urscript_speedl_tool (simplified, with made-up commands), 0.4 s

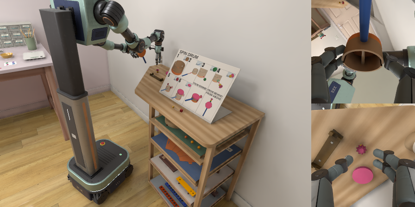R 33 542 1598, -1 100 1, 18 -1 98, 38, tips 0 -28 145, 12 27 147, -12 27 147. L -113 434 1529, 52 -12 -85, 67 -56 49, 65, tips 0 42 145, 12 -40 146, -12 -41 146. Base. Camera 1544, 2 52 86, 100 -3 0

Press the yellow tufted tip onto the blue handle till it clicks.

right: speedl(in_tool([-0.008, -0.011, 0.057, 0.01, -0.01, -0.01]), a=5)
right: rq_move(178)
right: set_thumb([0.000, 0.000, 0.000])
right: set_index([0.000, 0.000, 0.000])
right: set_middle([0.000, 0.000, 0.000])
left: speedl(in_tool([0.000, 0.000, 0.000, 0.00, 0.00, 0.00]), a=5)
left: rq_move(154)
left: set_thumb([0.000, 0.000, 0.000])
left: set_index([0.000, 0.000, 0.000])
left: set_middle([0.000, 0.000, 0.000])
set_base([0.000, 0.000, 0.000])
